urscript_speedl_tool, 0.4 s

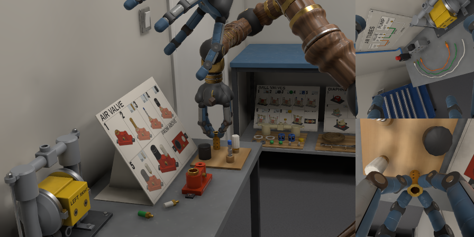R 89 633 1686, 0 100 0, -61 0 79, 22, tips 0 -20 179, 21 0 178, 0 22 179, -21 0 178. L -39 199 1127, -75 61 -24, 3 40 92, 195, tips 0 110 179, 110 0 179, 0 -110 179, -110 0 179. Camera 705, -2 32 95, 100 7 0

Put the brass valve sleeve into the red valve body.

speedl(in_tool([0.001, -0.001, -0.019, 0.00, 0.00, 0.00]), a=5) # right
rq_move(246) # right
set_thumb([0.000, 0.000, 0.000]) # right
set_index([0.000, 0.000, 0.000]) # right
set_middle([0.000, 0.000, 0.000]) # right
set_ring([0.000, 0.000, 0.000]) # right
speedl(in_tool([0.000, 0.000, 0.000, 0.00, 0.00, 0.00]), a=5) # left
rq_move(0) # left
set_thumb([0.000, 0.000, 0.000]) # left
set_index([0.000, 0.000, 0.000]) # left
set_middle([0.000, 0.000, 0.000]) # left
set_ring([0.000, 0.000, 0.000]) # left
